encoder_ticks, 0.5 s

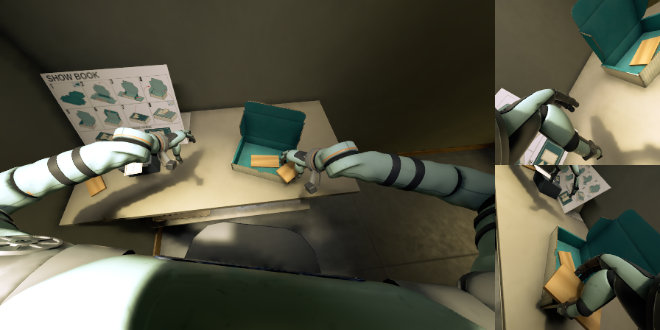R joints 48 59 -65 131 56 -68 63, 375 -106 103, 0 0 -100, 73 68 0, 50, tips 12 6 105, 18 68 105, 3 69 105. L joints 19 72 -33 134 52 -69 70, 405 252 125, 8 -2 -100, -96 26 -9, 73, tips 13 4 104, 18 -82 105, 3 -82 106. Torso joints 274. Base. Head 6 56. Camera 110 7 603, 47 5 -88, 10 -100 -1
2599,2723,1311,3539,2687,1269,2760,50,12,6,105,18,68,105,3,69,105,2263,2869,1678,3571,2641,1262,2845,73,13,4,104,18,-82,105,3,-82,106,274,0,0,2048,2111,2688

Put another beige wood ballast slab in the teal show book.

2684,2467,1300,3310,2677,1151,2878,35,13,24,103,17,57,104,3,63,104,2261,2870,1679,3572,2640,1263,2846,73,13,4,104,18,-82,105,3,-82,105,274,0,0,2048,2111,2688
